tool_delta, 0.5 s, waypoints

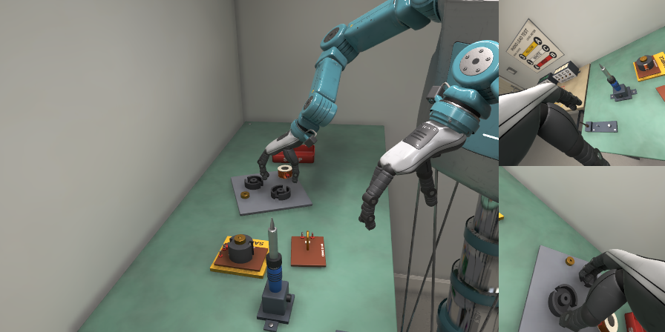R 50 518 982, 0 100 0, -92 0 38, 70, tips 15 5 124, 21 89 126, 4 90 125. L 208 341 520, 0 100 0, 94 0 34, 96, tips 15 12 123, 21 -106 124, 4 -106 125. Base. Camera 587, -3 44 90, 100 7 0

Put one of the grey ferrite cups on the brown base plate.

R501501504500500500501t500500500i500499500m500499500 L500500500 B500500500
